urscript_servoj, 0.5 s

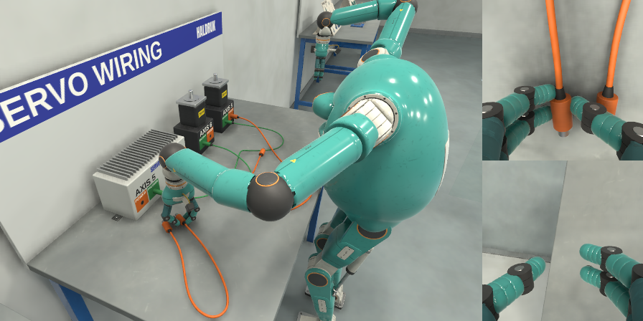R joints 64 127 -59 123 115 -77 -88, 269 -469 194, 0 0 -100, -23 97 0, 32, tips 0 -25 146, 12 24 147, -12 24 146. L joints 47 80 -43 94 85 -79 -102, 452 436 23, 6 -4 -100, 58 82 0, 12, tips 0 14 145, 12 -14 146, -12 -15 147. Torso joints 480. Base. Camera 20 980 699, 33 -75 -57, -92 -40 0
servoj([1.1087, 2.2205, -1.0331, 2.1522, 2.0058, -1.3389, -1.5308]) # right
rq_move(191) # right
set_thumb([0.000, -0.025, 0.146]) # right
set_index([0.012, 0.024, 0.147]) # right
set_middle([-0.012, 0.024, 0.146]) # right
servoj([0.8142, 1.3925, -0.7475, 1.6333, 1.4848, -1.3846, -1.7802]) # left
rq_move(231) # left
set_thumb([0.000, 0.014, 0.145]) # left
set_index([0.012, -0.014, 0.146]) # left
set_middle([-0.012, -0.015, 0.147]) # left
set_torso([0.480])
set_base([0.000, 0.000, 0.0000])

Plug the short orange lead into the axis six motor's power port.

servoj([1.1082, 2.2191, -1.0329, 2.1517, 2.0052, -1.3394, -1.5303]) # right
set_middle([-0.012, 0.024, 0.147]) # right
servoj([0.8551, 1.4329, -0.7144, 1.6553, 1.5315, -1.4507, -1.7757]) # left
rq_move(255) # left
set_thumb([0.000, -0.001, 0.139]) # left
set_index([0.012, -0.004, 0.143]) # left
set_middle([-0.012, -0.001, 0.142]) # left
